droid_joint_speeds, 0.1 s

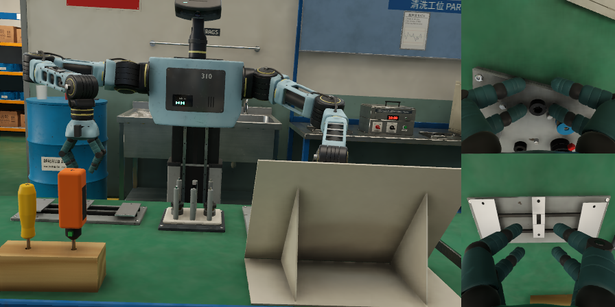R joints 109 76 -114 124 90 -82 -43, 388 -294 126, 0 0 -100, 0 100 0, 39, tips 18 -28 131, 19 27 131, -19 27 131, -19 -27 131. L joints 70 45 -86 61 -97 74 -57, 561 355 -8, 0 0 -100, 28 -96 0, 27, tips 19 21 110, 19 -21 109, -19 -21 109, -19 21 109. Torso joints 740. Base. Camera 1563 62 415, -98 4 -19, 4 100 5

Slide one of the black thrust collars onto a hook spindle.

[0.00, 0.00, 0.00, 0.00, 0.00, 0.00, 0.00, 0.65, 0.000, 0.000, 0.000, 0.000, 0.000, 0.000, 0.000, 0.000, 0.000, 0.000, 0.000, 0.000, 0.00, 0.00, 0.00, 0.00, 0.00, 0.00, 0.00, 0.81, 0.000, -0.055, -0.001, 0.000, 0.046, 0.006, 0.000, 0.044, 0.005, 0.000, -0.048, 0.006, 0.000, 0.000, 0.000, 0.00]
